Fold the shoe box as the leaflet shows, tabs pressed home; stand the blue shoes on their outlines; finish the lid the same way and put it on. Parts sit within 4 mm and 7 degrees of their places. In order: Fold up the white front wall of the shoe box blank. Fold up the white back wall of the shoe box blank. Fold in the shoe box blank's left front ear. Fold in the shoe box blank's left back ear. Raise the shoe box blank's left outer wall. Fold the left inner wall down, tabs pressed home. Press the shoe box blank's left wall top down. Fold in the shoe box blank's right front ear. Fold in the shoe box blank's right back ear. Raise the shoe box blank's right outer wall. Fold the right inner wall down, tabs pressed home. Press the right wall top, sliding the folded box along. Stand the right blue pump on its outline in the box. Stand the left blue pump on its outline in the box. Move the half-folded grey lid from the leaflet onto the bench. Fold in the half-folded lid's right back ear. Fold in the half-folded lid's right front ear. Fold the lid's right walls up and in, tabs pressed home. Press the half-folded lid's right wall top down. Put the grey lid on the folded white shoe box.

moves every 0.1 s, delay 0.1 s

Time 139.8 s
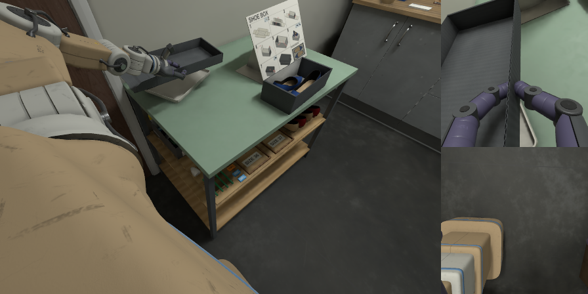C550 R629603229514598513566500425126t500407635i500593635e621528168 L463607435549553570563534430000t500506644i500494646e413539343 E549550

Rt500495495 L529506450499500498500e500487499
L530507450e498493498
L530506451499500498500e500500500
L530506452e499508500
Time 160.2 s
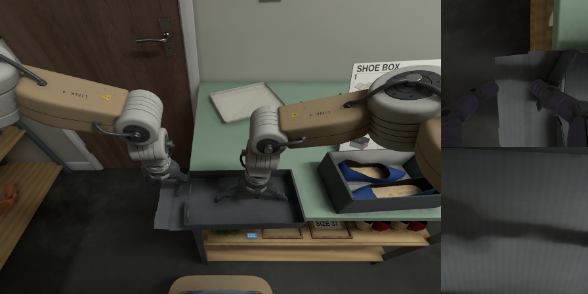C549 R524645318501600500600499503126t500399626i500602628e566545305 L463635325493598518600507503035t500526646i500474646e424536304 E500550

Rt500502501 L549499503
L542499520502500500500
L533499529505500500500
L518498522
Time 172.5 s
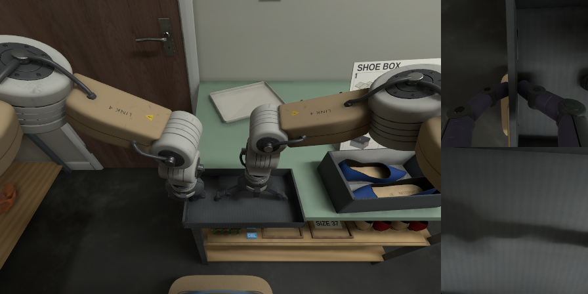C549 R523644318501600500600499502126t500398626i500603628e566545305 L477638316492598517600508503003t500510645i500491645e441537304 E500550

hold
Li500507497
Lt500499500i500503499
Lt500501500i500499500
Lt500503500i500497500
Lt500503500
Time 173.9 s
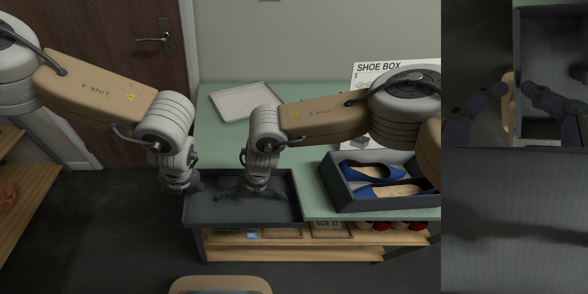C549 R523644318501600500600499502126t500398626i500602628e566545305 L475626316493598517600506503013t500515645i500486646e436529304 E500550

L491502499
L496505499
L500506499
L501505499
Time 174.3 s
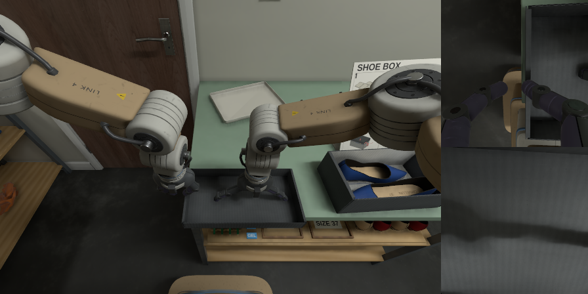C549 R523644318501600500600499502126t500398626i500602628e566545305 L472628316493598517600506503014t500516646i500485647e434529304 E500550

L500504499t500502500
hold
Lt500504501
Lt500504502
Lt500505502
Lt500505503
R502504497t500508506i500491507 Lt500509503i500496500
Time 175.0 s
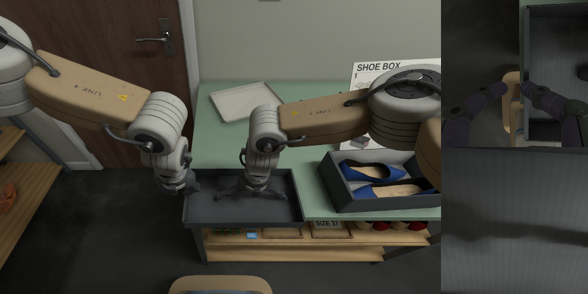C549 R523644318501600501600499502126t500398626i500602628e566545305 L473628316494598517600506503013t500514645i500485647e433530304 E500550

R502487497t500513511i500485510 L499499499t500524502i500484500
R502465497i500486509 L499495499t500539500i500473500
R501449498500501500500t500512510i500489507 L500493499500497499500t500548497i500465500
R501447498500504501500t500512508i500490506e509463499 L500491498500494498500t500523499
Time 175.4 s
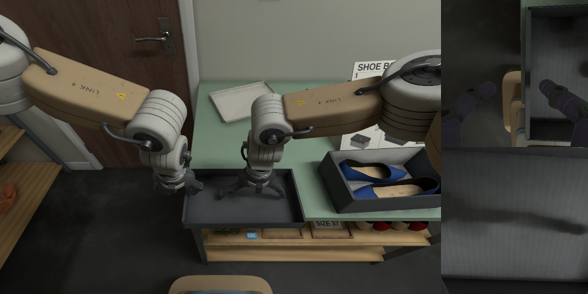C550 R524635317501600500600499502126t500410636i500590637e567540305 L472627315493598517600506504062t500544646i500466647e433529303 E500550

R502459498500510501500t500512508i500487508e507469498 L499493498500489496500t500505500
R504472498499516502500t500511506i500487507e511478498 L499495499499484494500i500494499
R507484499499519503500t500509504i500488505 L499498499498481493500t500496501
R510488500499520503500t500508502i500489503 L500497499498481494500
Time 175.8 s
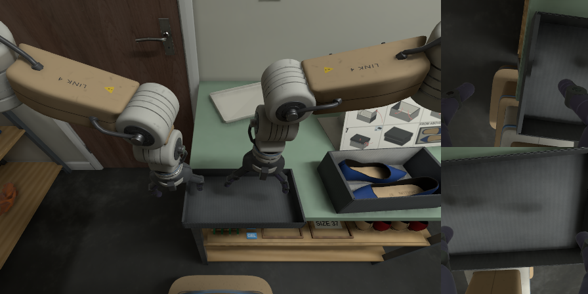C550 R525621317498600500599502485126t500424645i500576645e572528305 L472625316497599515598499522095t500557646i500445647e430528303 E500550

R513492499499520503500t500506500 L499497499498482494500
R515493499499519503500t500505499i500494500 L499497499498482494500
R516496499498519503500t500501501i500493501 L499497499498481494500
R516500499498519503500t500511504i500475502 L499498499497481494500
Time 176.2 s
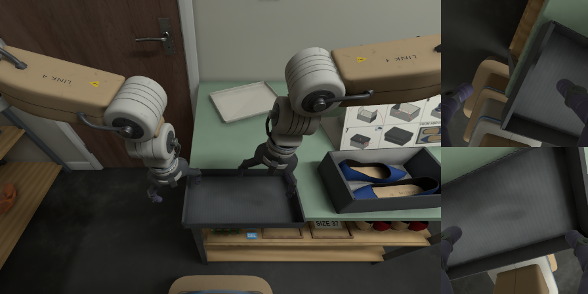C550 R530618317494600500591506458117t500432646i500566647e581527304 L472624315502599512588492548095t500556646i500445647e424530303 E500550

R517502499498520503500t500502500i500501500 L499498499497481494500
R517502499498520503500t500508501i500490502 L498497499497481494500
R517501499498519503500t500496498i500512498 L498497499497482495500
R517502499497519503500 L498498499496482495500
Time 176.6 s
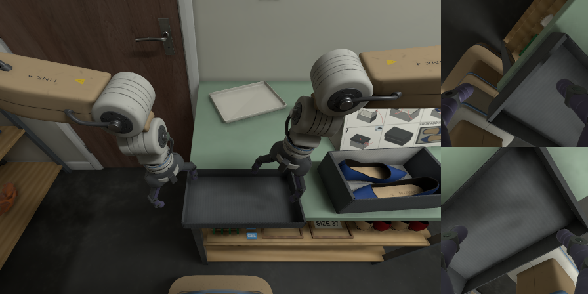C550 R537619317489599499574508433101t500439648i500556649e591530302 L471623315508599509570488570095t500556646i500445647e419532302 E500550

R517502499497519503500 L498498499496481495500
R517502499497519503500t500498499 L498498500496481495500
R516501499497519503500 L498498500495482495500
R516502499497520503500 L498498499495482495500e490502498
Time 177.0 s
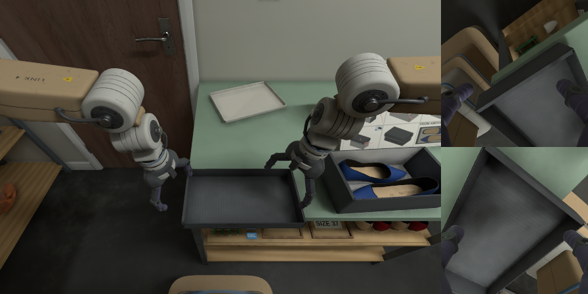C550 R544620318484599499552507415114t500434646i500565647e600533299 L471623316513599506548488587095t500556646i500445647e414534302 E500550

R516502499496519503500 L498498499495482495500
R517501499496519503500 L498497499495481495500
R517502499496519502500 L498498499494481496500
R517501499496519502500 L498498499494482496500
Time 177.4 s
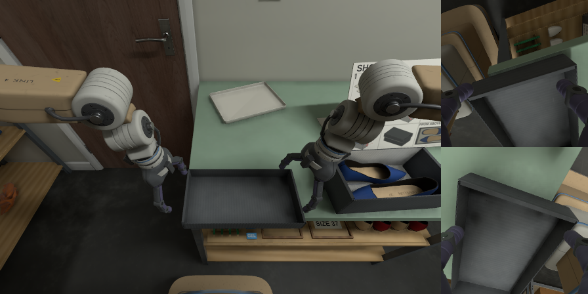C550 R551621318480598499526504404115t500434646i500565647e609536295 L470623316519598503522493597095t500556646i500445647e409536300 E500550

R522503499496516502500 L497498499494483496500
R528504499497513502500 L496497499495485496500
R522502499498508502500 L497497499497491498500
R510500499
